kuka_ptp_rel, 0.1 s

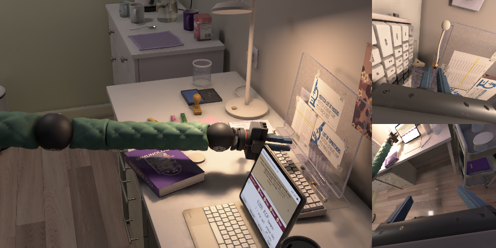R joints 3 58 45 132 -83 96 15, 508 -515 238, 61 45 -65, 39 -89 -25, 110. L joints 78 14 -50 22 20 -11 -57, 1309 343 96, 99 4 -14, 14 3 99, 15. Torso joints 421. Camera 1032 -911 860, -2 87 -48, 100 2 0

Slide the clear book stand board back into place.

L: PTP_REL {A1 -0.34, A2 -0.52, A3 1.85, A4 0.28, A5 -4.21, A6 -0.79, A7 2.36}
L: GRIP(0.1)
